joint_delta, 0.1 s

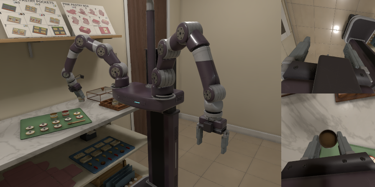R joints 61 34 20 95 -33 46 -41, 164 -556 107, -42 -5 -91, -11 99 0, 47. L joints 72 20 32 100 0 27 -72, 173 527 97, 0 0 -100, 0 -100 0, 94. Torso joints 765. Base. Camera 885 858 542, -67 -69 -27, -71 71 -4

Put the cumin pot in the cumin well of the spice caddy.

R572485510518513507544490 B500500500
